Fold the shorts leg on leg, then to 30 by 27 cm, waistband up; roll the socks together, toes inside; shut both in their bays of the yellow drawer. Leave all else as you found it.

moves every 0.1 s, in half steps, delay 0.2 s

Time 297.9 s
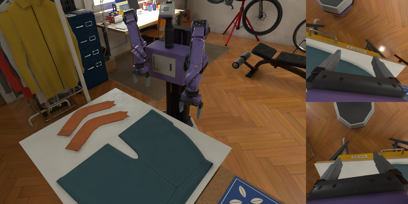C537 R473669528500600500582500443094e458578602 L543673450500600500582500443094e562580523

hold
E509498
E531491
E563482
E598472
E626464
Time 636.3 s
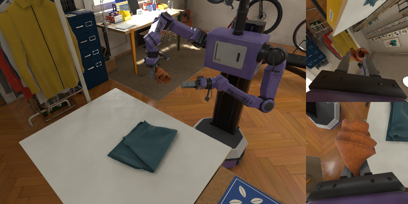C537 R495640499500600500463500407020e516582580 L536651489400507503493431428040e664688485

L507524504e505488459
Le504478425
R500504506500504500500 L501510499496496496510e501472419
R498508520500508500500 L501528499491492489500e496476436
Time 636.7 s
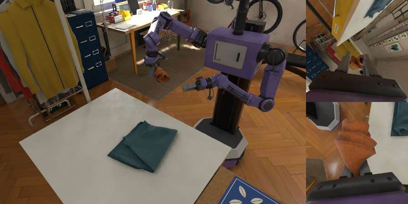C537 R494642505500600500458500409020e515582586 L538657491402517495491425434040e665689488

R494512536500512500500 L499548499484488482500e492486465
R492516547500514500500 L497564500479484475500
R491518551500516500500 L490572499476482473500
R489522550501516499500 L484578499475482471500
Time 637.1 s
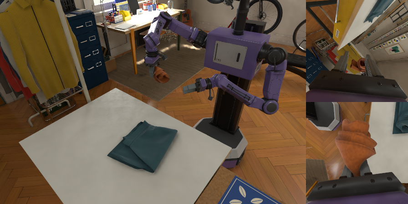C537 R494643509500600500453500411020e514583590 L538663491404524488488422439050e665685477

R489524550501518499500 L477584498475482471500
R486524550501518499500e495522547 L472590498476480470500
R486524550500518500500 L466592498476480470500
R484524550500518500500 L459596497476480470500
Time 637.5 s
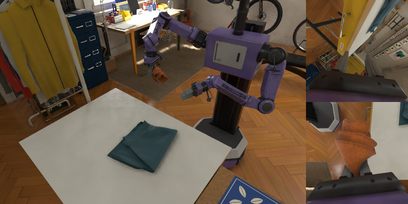C537 R492647517500600500446500416020e514586598 L535676490410536474481416448050e659686481

R485526549500516500500 L453596495476482473500
R485526546500516500500 L450596492476482473500
R486524542500514500500 L450588489479484475500
R487518534500512500500 L456576489482486478500
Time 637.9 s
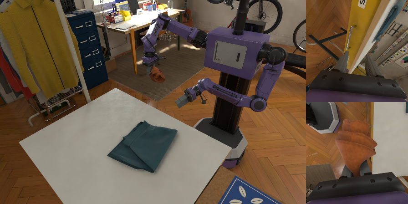C537 R490650524500600500439500421019e513589603 L529689489419544462474414456050e652686485

R490514526500510500504 L464558489487490485500
R494508516 L479536494493494490500
hold
hold
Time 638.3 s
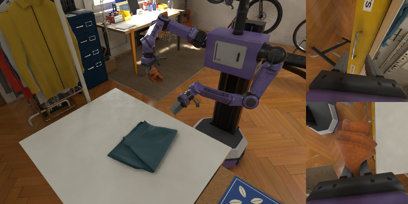C537 R488654529500600499434500425019e514592609 L521702488428548451467413463050e641683490

L500502500
hold
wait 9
L494506495500500500494
L487512491
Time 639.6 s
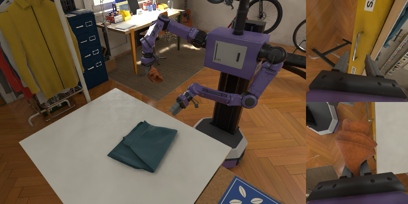C537 R488654530500600500434500425019e514592609 L521703488428549451467413463050e641683490

L477520484500500500494e485496508
L471528478
L464532475500500500494
L462532473
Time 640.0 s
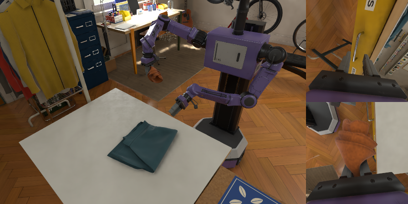C537 R488654530500600500434500425019e514592609 L519705486428549451467413463038e639682491

L471524478e473482488
Le478480474
L491508495e482480464
L485514489e478478474
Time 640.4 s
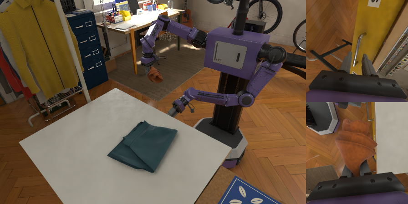C537 R487654530500600500434500425019e514592609 L513709482428549450467413462032e634680490

L474522478500500500497e471478490
L464528472500500500497e466478504
L461528472
L465524476
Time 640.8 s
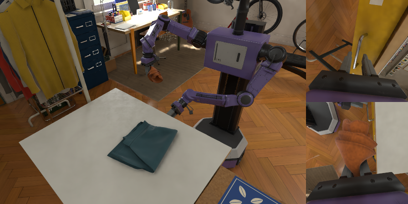C537 R488654530500600500434500425019e514592609 L511712480428549450467413463029e630676487

L472516483
L483510489e479484499
hold
L497502497
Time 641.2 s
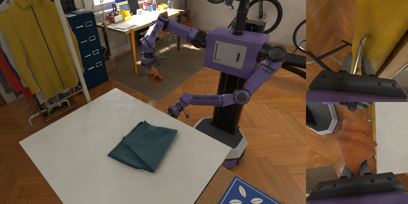C537 R487654530500600500434500425019e514592609 L505715476428549450467413463029e625673489

hold
hold
hold
L499502499501500499471
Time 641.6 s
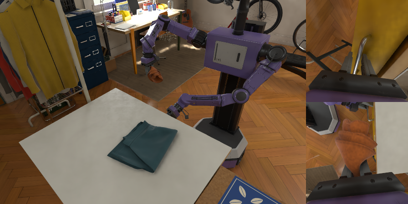C537 R488654530500600500434500425019e514592609 L505716476428549450467413463029e625673488

hold
hold
hold
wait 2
L500502500
